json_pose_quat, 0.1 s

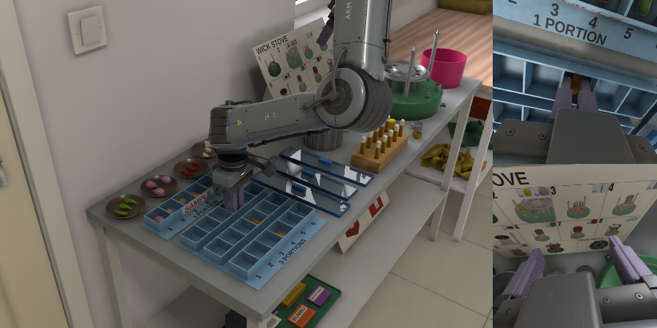R 349 -277 255, 48 -7 -87, 8 -99 12, 94. L 232 347 22, 0 0 -100, 8 -100 0, 13. Base. Camera -356 1075 739, 51 -67 -53, -80 -60 0
{"right": {"position": [0.349, -0.277, 0.255], "rotation": [0.050, 0.967, 0.053, 0.246], "gripper": 0.094}, "left": {"position": [0.232, 0.347, 0.022], "rotation": [0.002, 0.999, 0.039, -0.002], "gripper": 0.013}, "base": [0.000, 0.000, 0.000]}

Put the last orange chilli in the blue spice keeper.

{"right": {"position": [0.349, -0.277, 0.256]}, "left": {"rotation": [0.002, 0.999, 0.039, -0.001], "gripper": 0.016}}
